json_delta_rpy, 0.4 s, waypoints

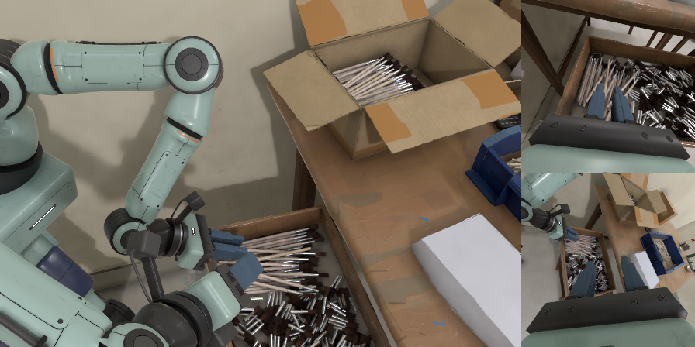R 464 44 964, -4 84 -54, 59 45 67, 45. L 337 253 679, 62 58 -52, 68 -73 0, 17. Camera 656 -250 1518, -32 60 -73, 88 48 0

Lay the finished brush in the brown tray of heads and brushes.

{"right": {"position": {"x": 0.0, "y": 0.1, "z": 0.0}, "rotation": {"roll": 0.0, "pitch": 0.1, "yaw": 0.1}}, "left": {"position": {"x": -8.8, "y": -8.2, "z": 53.6}, "rotation": {"roll": 0.1, "pitch": 0.0, "yaw": 0.1}}}
